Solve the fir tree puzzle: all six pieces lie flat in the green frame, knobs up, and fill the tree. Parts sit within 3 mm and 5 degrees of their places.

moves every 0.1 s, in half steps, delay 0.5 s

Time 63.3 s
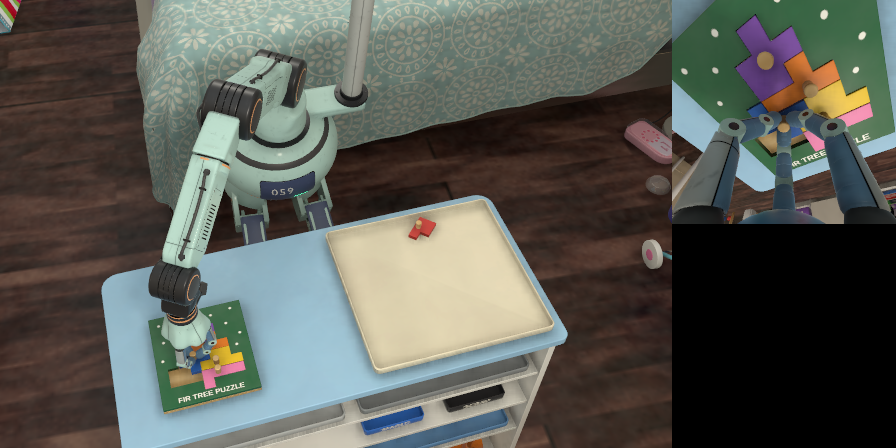C550 R432858463501600501572500431007t500488646i511505646m490506646e454755536

Rt500496500i503501500m497502500
Rt500495499i505503499m495503499
Rt500495500i505503500m494503500
Ri503502500m496502500
Ri501501501
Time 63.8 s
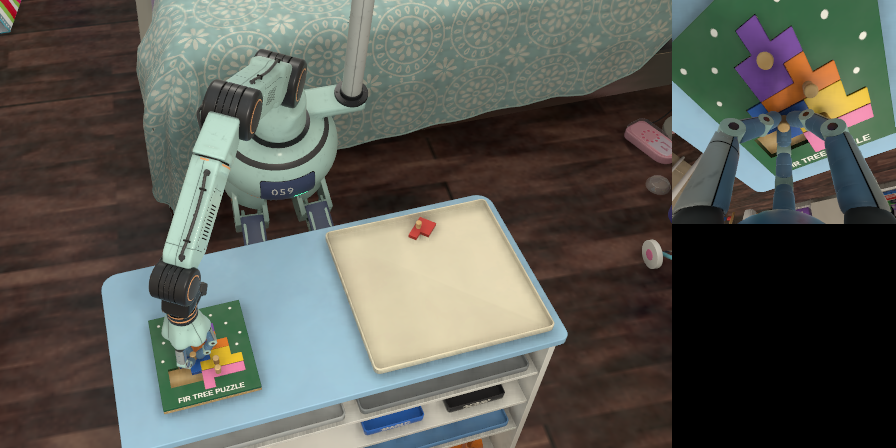C550 R432858463501600501572500430009t500487647i511506646m489506647e454755536

hold
hold
R500494500t500496500i504502500m496502500
R500486500
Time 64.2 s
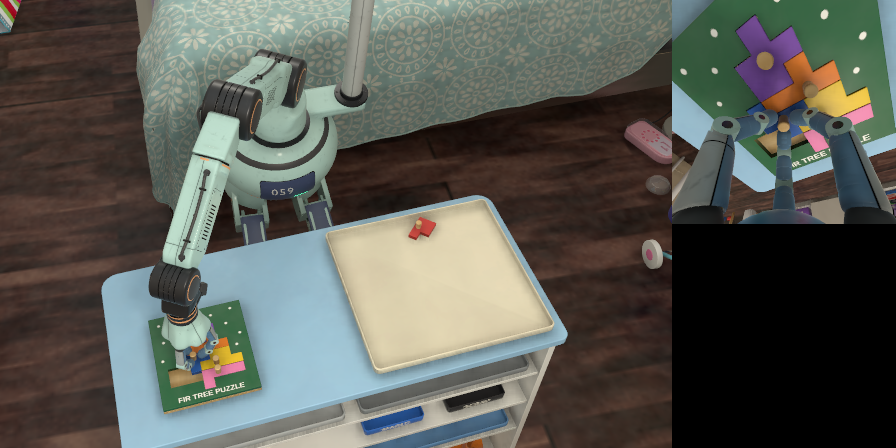C550 R432858463501600501572500430021t500481646i516509646m484509646e454755536

R500472500i503502500
R506460501497498500500
R531456503490494503500
R563460508481486505500
R594466514471480505500
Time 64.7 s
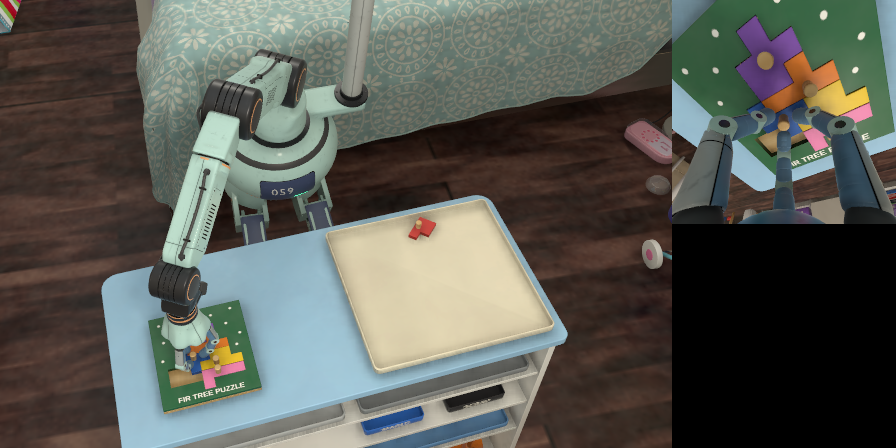C550 R432857463501600501572500430028t500478647i519511646m481511646e454755537

R613474519464476506500
R624482526464472506500
R629486532468470505500
R631488538474468503500
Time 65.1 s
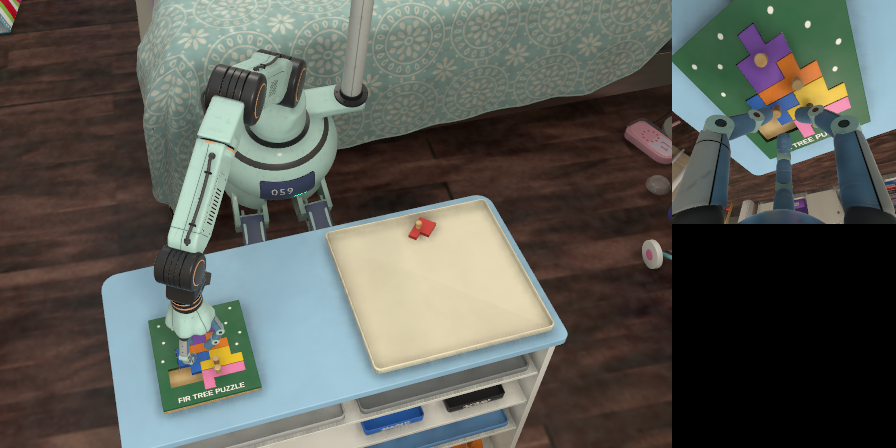C550 R438848464499600493576496435030t500477647i520511647m480512646e459745542

R629492545480468501500
R627494552490468500500
R626496557497468500500
R624498564501466502500
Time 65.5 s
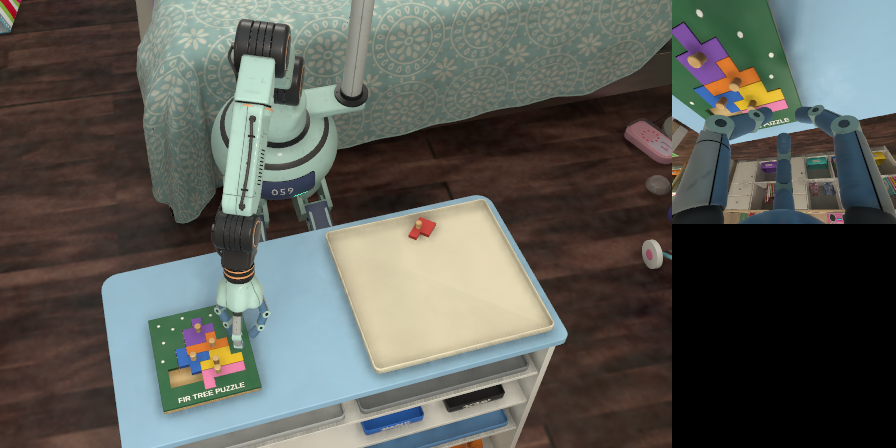C550 R465844468499595467587485454031t500477647i520511647m480512646e472729557

R620498572504466502500
R615500579505466503500
R610502586505464503500
R607504594505464503500
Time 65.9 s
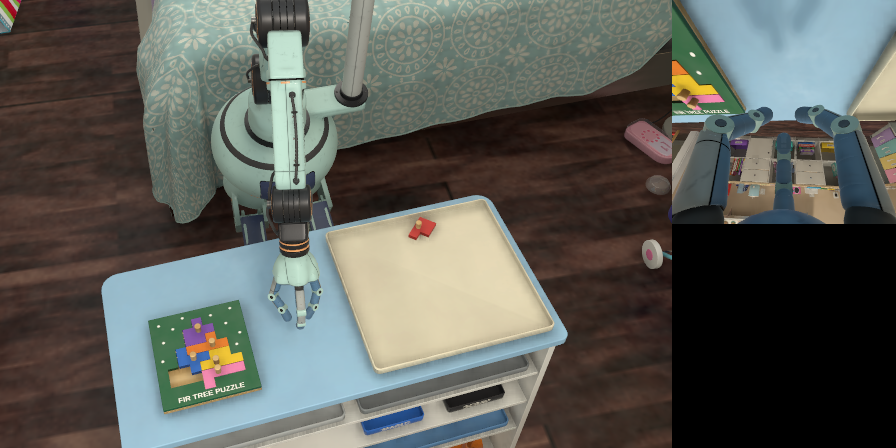C550 R493842480507591459596483478031t500477647i520511647m480512646e480723566

R599506600505464503500
R593510605507462505500
R585512609512462508500
R576514613518462513500
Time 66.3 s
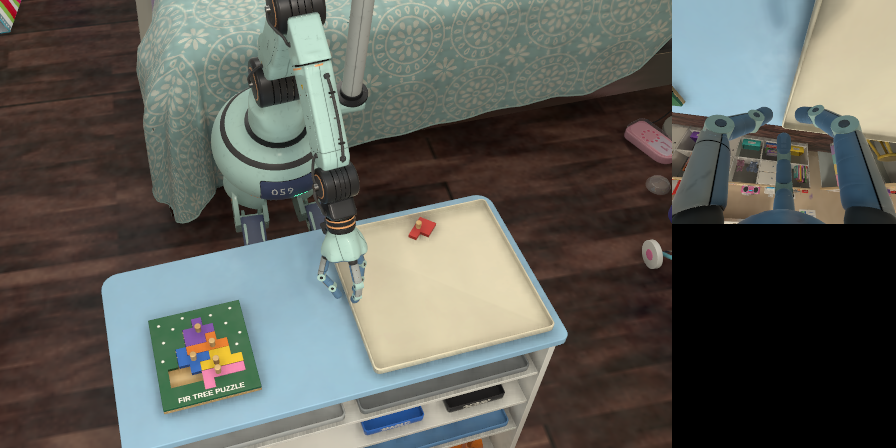C550 R518842497514592463599486503031t500477647i520511647m480512646e485719574

R568516612522462518500
R559522614523462522500
R548528608526464525500
R536532592523470522500
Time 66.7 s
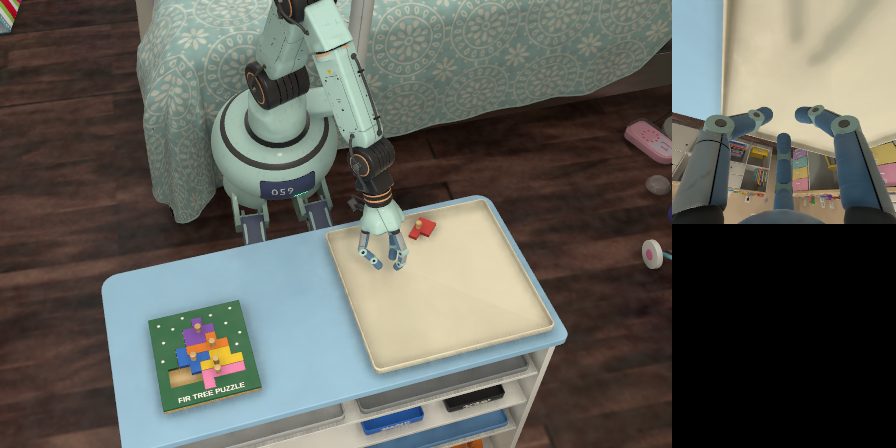C550 R538843520519594472595490530031t500477647i520512647m480512646e489717580

R524534571517478517500
R512534544510486510500
R505528519505494503500
R501516504
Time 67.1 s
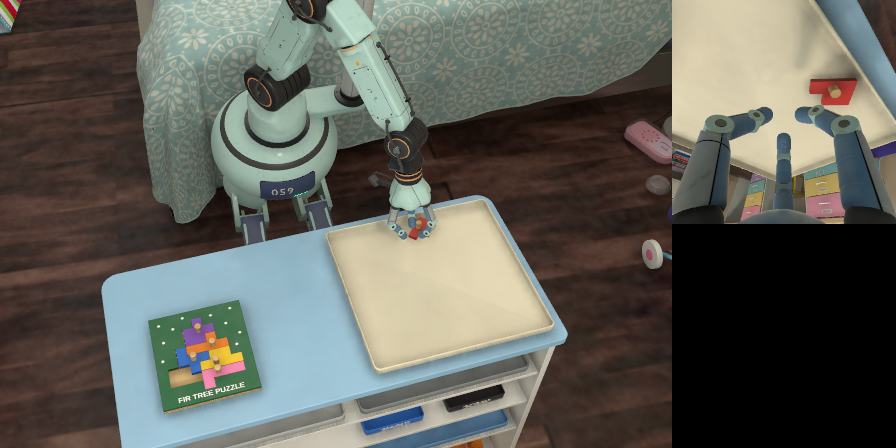C550 R550848546508599491584498554031t500477647i520512647m479512646e497719581

hold
hold
hold
R503510497t500505500i496498500m504498500
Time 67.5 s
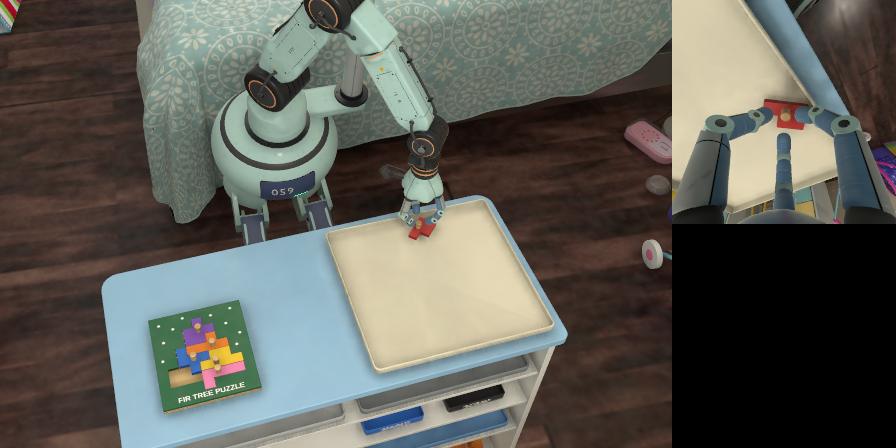C550 R554855556500600500577500563031t500477647i520512647m480512646e505723579

R503520495
R502518496t500505500i496498500
R500512500t500505500i496497500m504498500
Rt500505500i496497500m504498500
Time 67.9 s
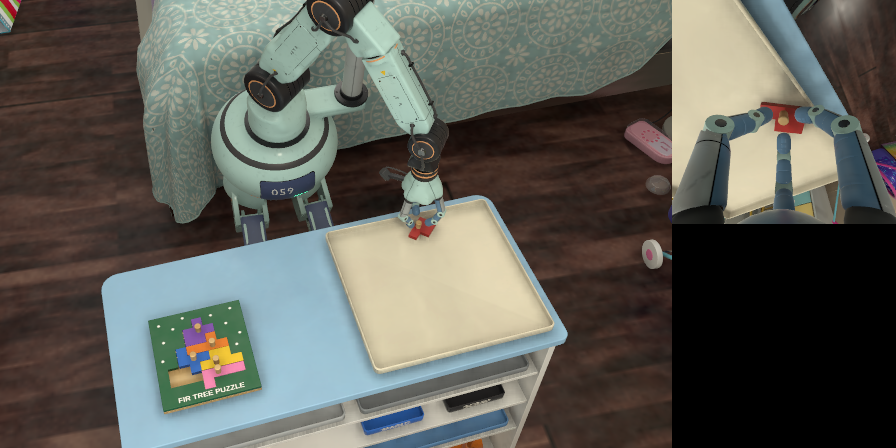C550 R554855556500600500577500563031t500477647i520512647m480512646e505723579

R500502500t500505500i496497500m504498500
Rt500505500i495498500m504498500
Rt500505500i495498500m504498500
Rt500501500i499500500m504498500
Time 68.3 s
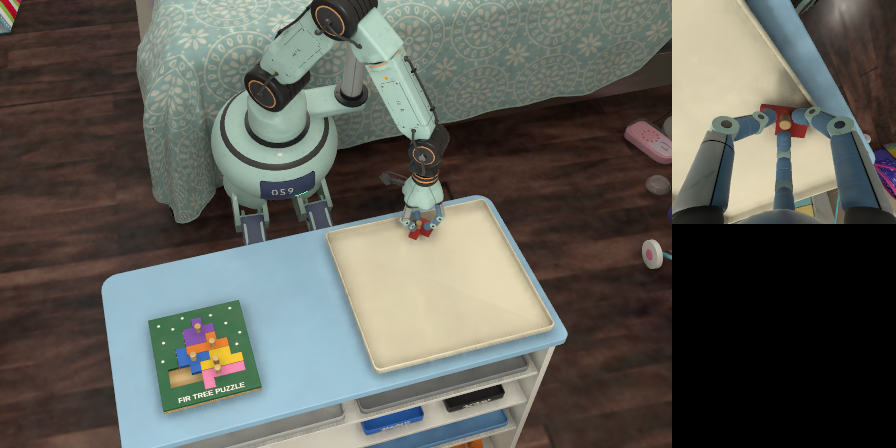C550 R554859556500600500577500563020t500483647i516509647m484509646e508725577

Rt500504498i494497497m505497498
Rt500510494i486492491m513492492
Rt500513493i483490489m515491490
Ri485491490
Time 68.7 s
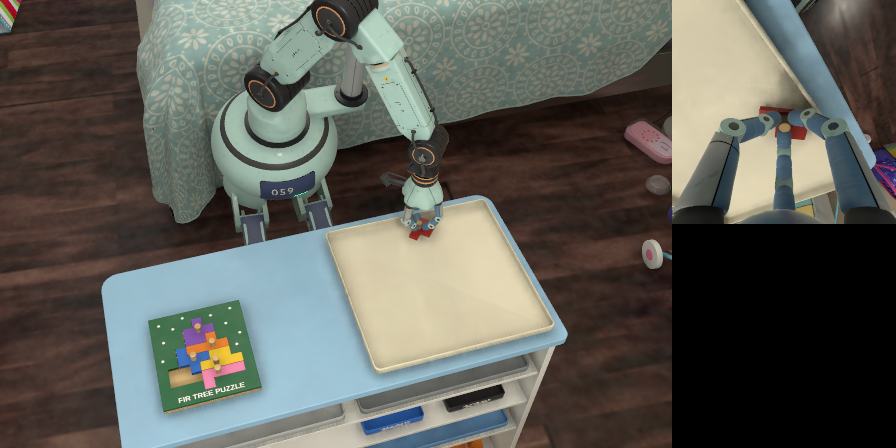C550 R554859556500600500577500563011t500488647i512507648m487507647e508725577

Rt500511494
hold
R500494500i485492491
R500486500
R500472500
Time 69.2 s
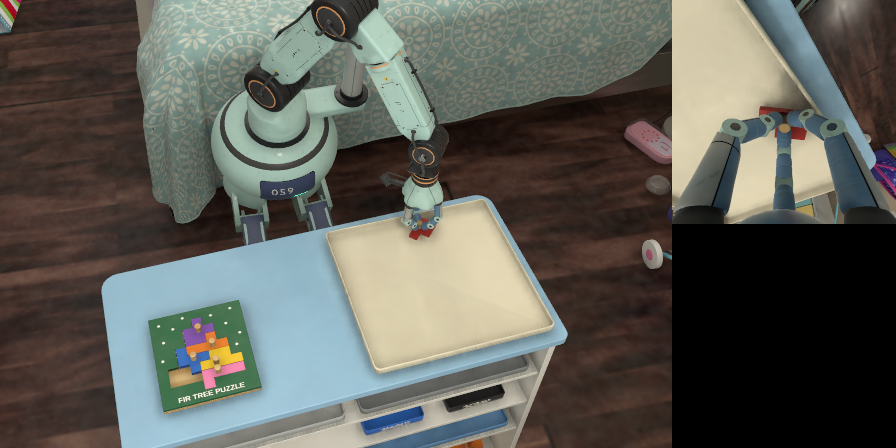C550 R554859556500600500577500563008t500489646i511506646m489507646e508725577

R500460497499502498500
R495456478496518495500
R489456455493538488500
R483462431488556479500
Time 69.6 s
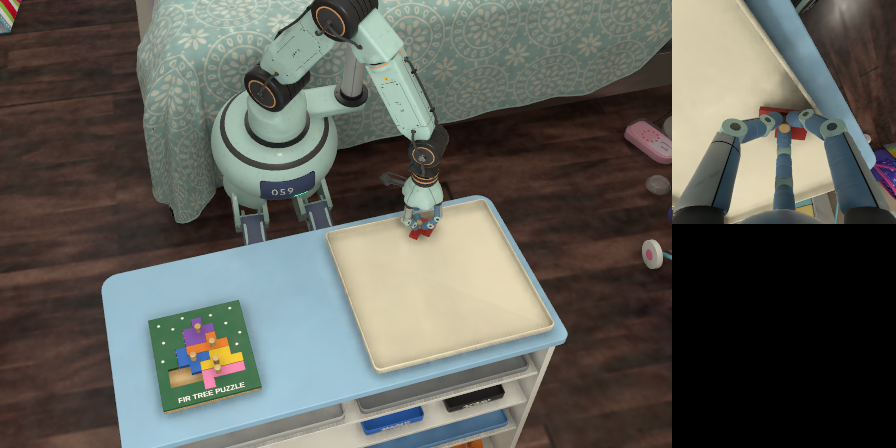C550 R554858556500600500577500563008t500489646i511506646m489507646e507724578

R476470416486568476500i485491490m515491490
R470478411487574474500t500513493i483490489m517490489
R463484409489574473500t500515491i481489487m519489487
R457486406490574472500t500516491i480488486m520489486
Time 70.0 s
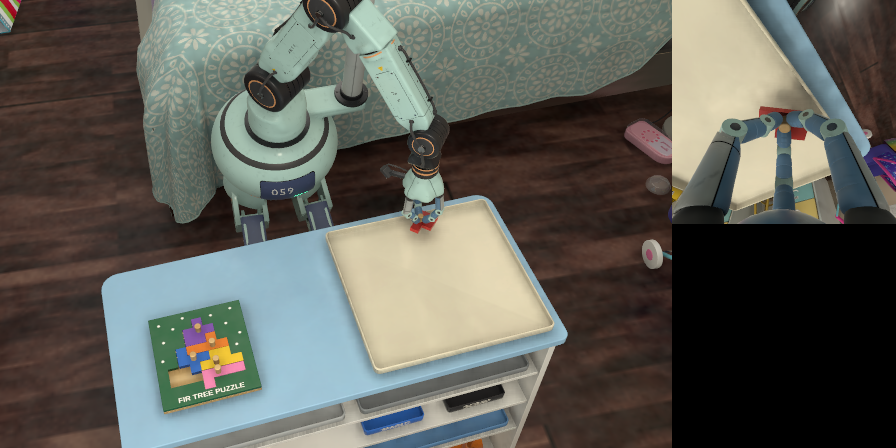C550 R554850552503600498583499556008t500489646i511506646m489507646e500720581

R453488407494576474500
R449490408500574477500
R443492407502574480500
R436492408502574480500
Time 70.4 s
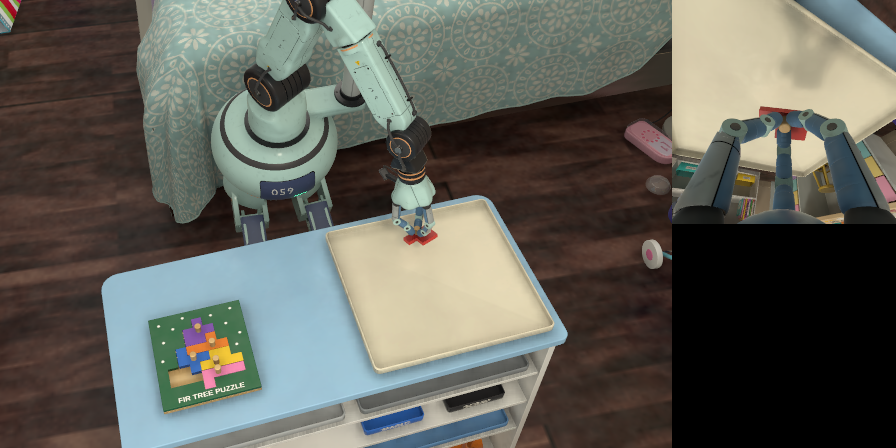C550 R548844534516597483599485508008t500489646i511506646m489506646e492717581

R430494410504574479500
R424494415505572481500
R421496418505570481500
R415498420504572479500
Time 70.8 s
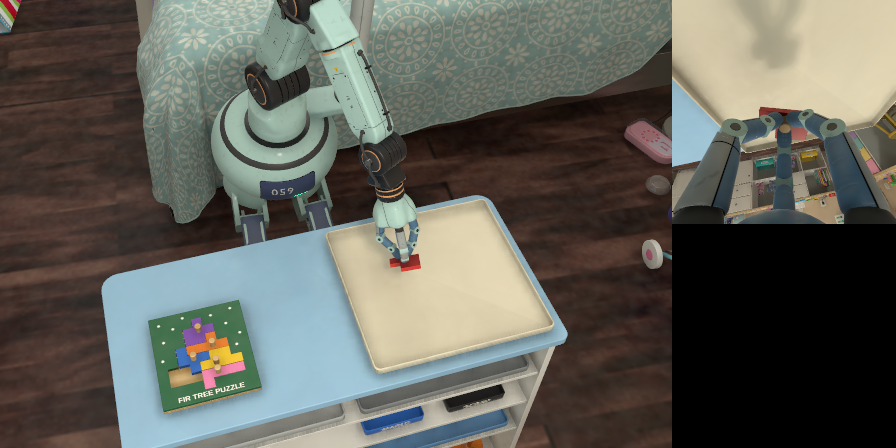C550 R538841513521593470583467456007t500490646i511506646m489507646e489718577

R412498422502572477500
R408498428501570479500
R405500433502568480500
R400502437505568481500
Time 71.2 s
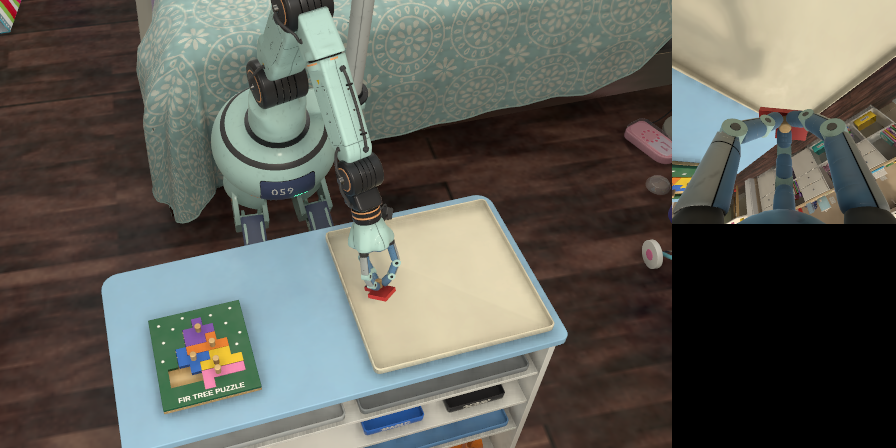C550 R523840494516592464542460418007t500490646i511506646m489507646e486720572

R397504439505568481500
R394504445508568481500
R390504450512568483500
R390504453517566486500t500514492i481490488m518489488
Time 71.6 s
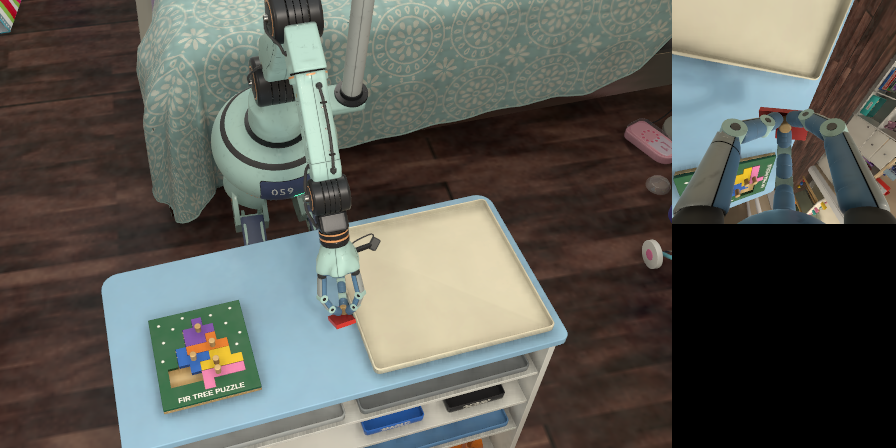C550 R503839477511591459487460409007t500490646i511506646m489507646e482724565

R388506457521566485500t500512494i483491490m516490490
R387510462526566487500t500511494i484492491m515491491
R386512467527566489500i485492491m514492491
R389514471529562492500t500511494
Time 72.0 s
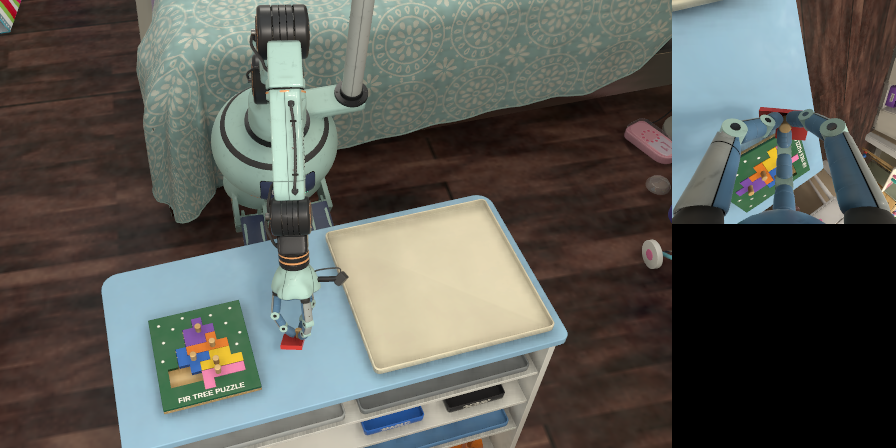C550 R481840464504592461438472427007t500490646i511506646m489507646e476730556

R393518476529560492500
R407522483523552494500i484491490m515491490
R429526488516540497500t500513493i482490489m517490489
R457526494510524500500t500515492i480489487m519489487
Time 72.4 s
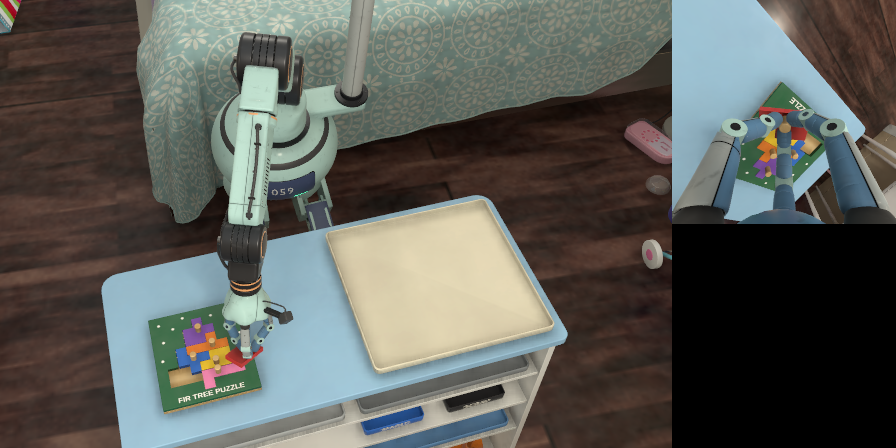C550 R456842455498598479408490463008t500489646i511506646m489507646e466742544

R482524497503510500500t500515491i479489486m520488486
R494514499t500513493i482490489m517490489
Rt500510494i486492491m514491491
hold
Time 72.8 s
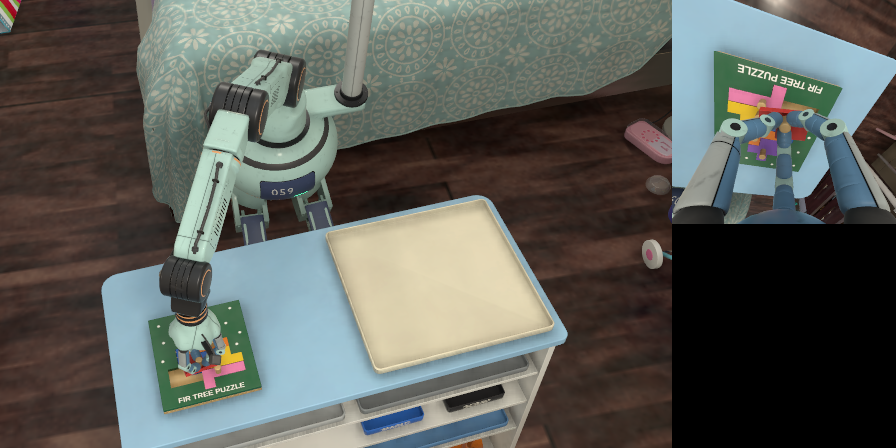C550 R434846451499600499400499503008t500489646i511506646m489507646e454763533

hold
R500502500498502501500i486493492
R500506503496502501500
R500510503
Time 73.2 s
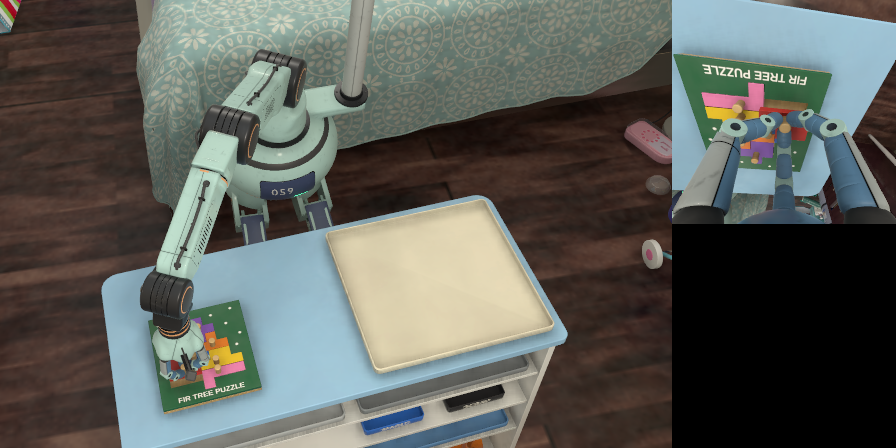C550 R430850451499600502401499511007t500490646i511506646m489507646e452767531

R498512501497500500500
R500512500
R500510500
R502510499
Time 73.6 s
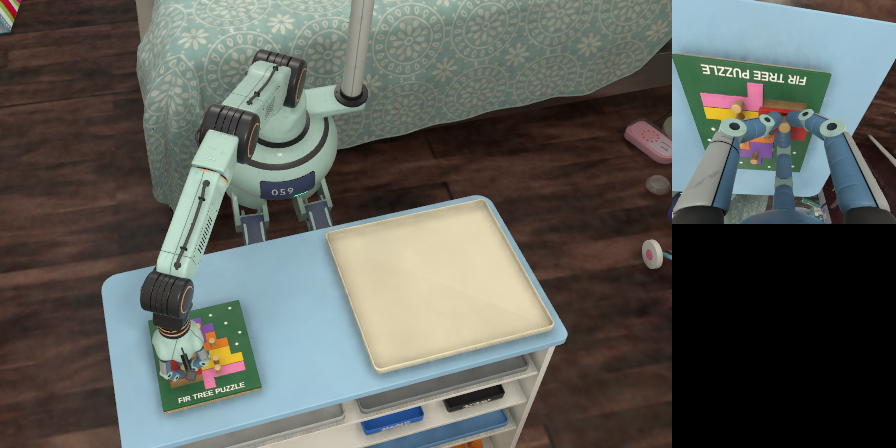C550 R430851451499600501401499511008t500489646i511506646m489506646e453765532

R500512500
R500512500
R500512500
R500512500
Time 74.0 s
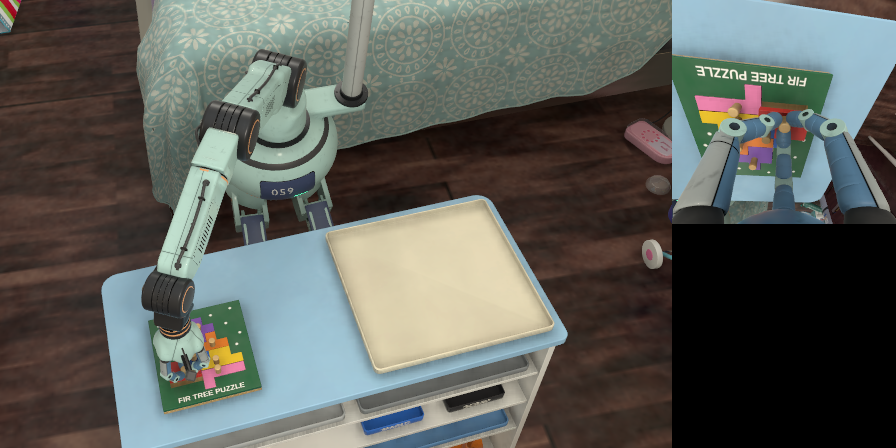C550 R430853451499600499401499512008t500489646i511506646m489506646e453765532

R500510500
R500508500
R500506500
R500506500
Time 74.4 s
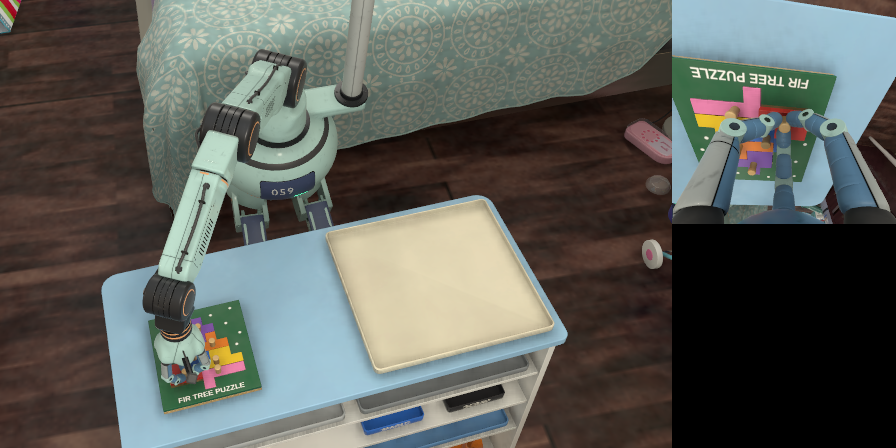C550 R430856451499600499401499512008t500489646i511506646m489506646e453766531

hold
R500502500
hold
hold
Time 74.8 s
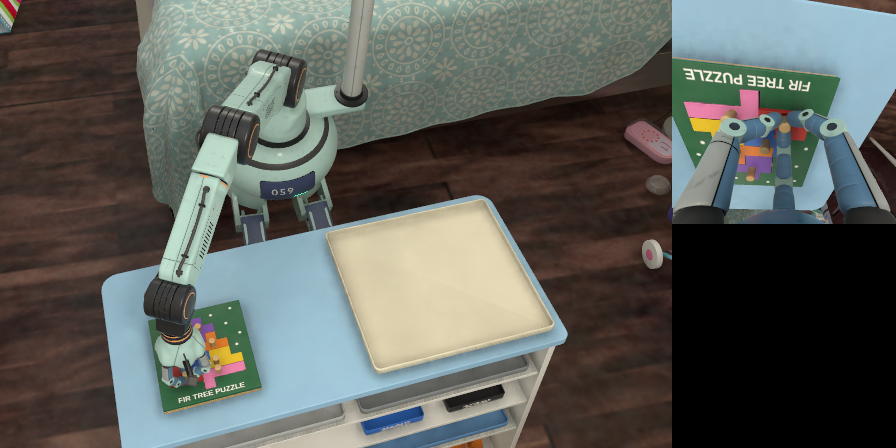C550 R430858451499600499401499512008t500489646i511506646m489506646e453767531

Rt500505498i493496496m508496496
Rt500499500i499500500m501500500
Rt500498500i502501500m498501500
Rt500496500i503502500m496502500
Rt500494500i505503500m495503500
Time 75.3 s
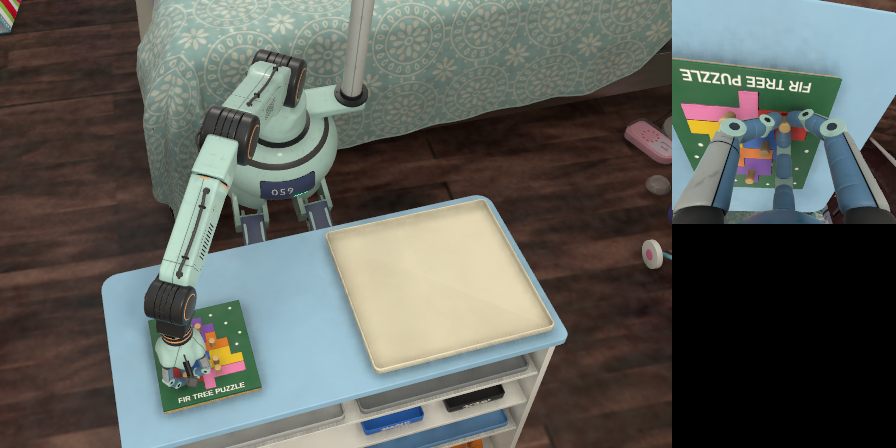C550 R430858451499600499401499511008t500489646i511506646m489506646e453767531

hold
Rm498501500
Ri501501500
Rt500499500
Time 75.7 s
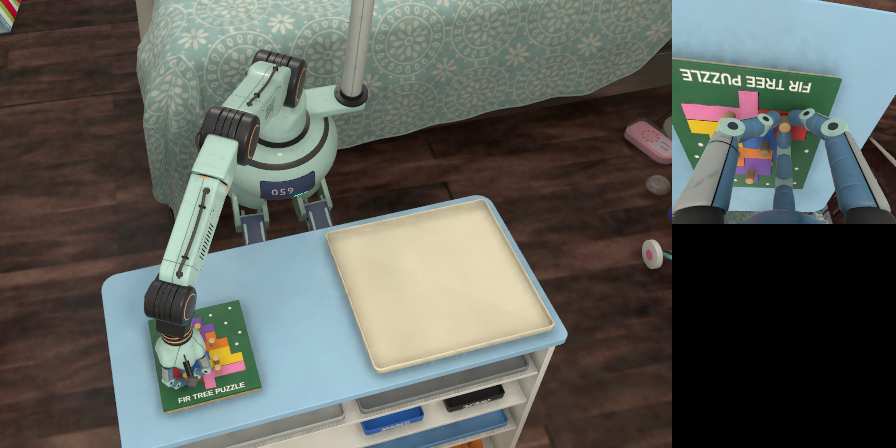C550 R430858451499600499401499512013t500486646i513507646m487508646e453767531

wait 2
R500494500t500496500i504502500m497502500
R500484500
R500470500i503502500
R501456502
R502436509491500502500
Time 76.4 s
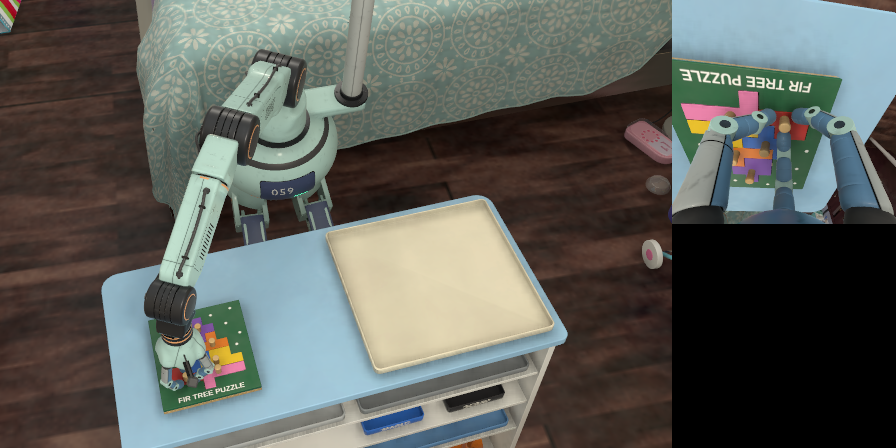C550 R430858451499600499401499512022t500481646i517509647m483509646e453767531

R505420522480500504500
R509416537468500505500
R512424547461500509500
R512442547461500509500
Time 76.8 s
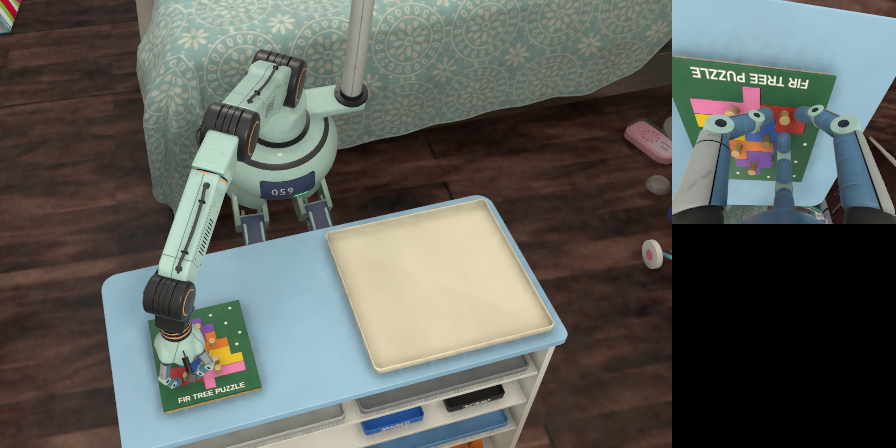C550 R430852451499600499401499511030t500477646i520511647m480511646e453764532

R510462538469500507500
R506476526479500506500
R504486515487500503500
R502494506
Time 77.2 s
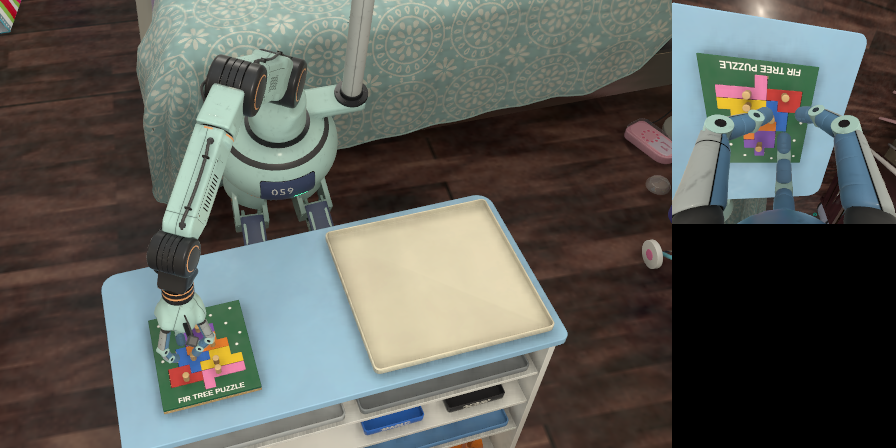C550 R431835457495597477401497512030t500477646i520512647m480511646e459738548

hold
hold
hold
hold
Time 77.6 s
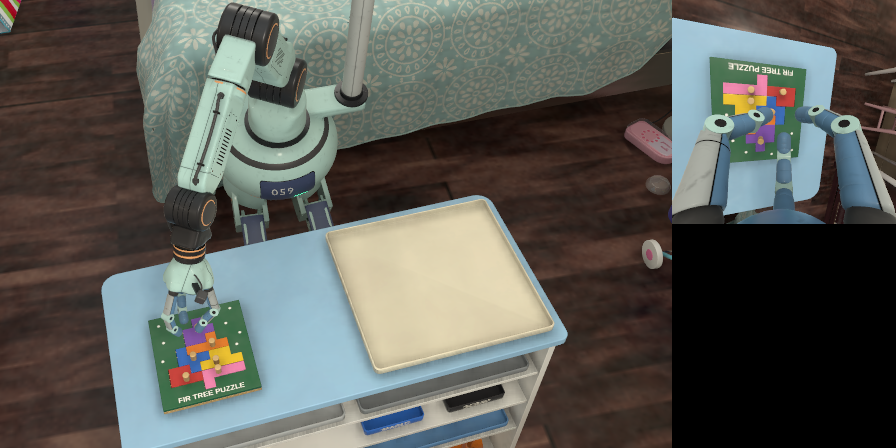C550 R433829463491591459401496513030t500477646i520512647m480511646e462727560

hold
hold
hold
hold
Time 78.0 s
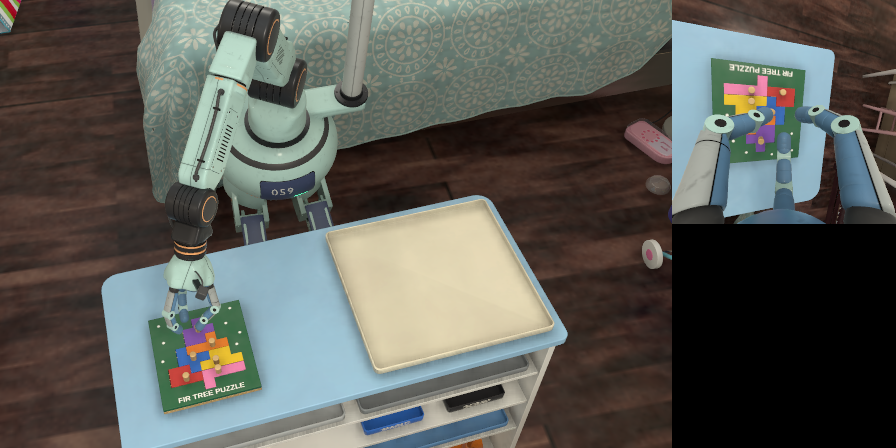C550 R433828463491591459401496513030t500477646i520512647m480511646e463727560

hold
hold
hold
hold
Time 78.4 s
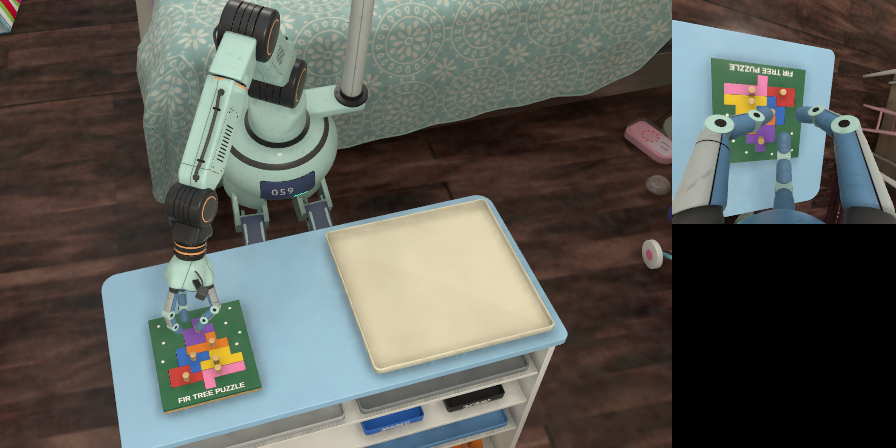C550 R433828463491591459401496513030t500477646i520512647m480511646e463727560

done
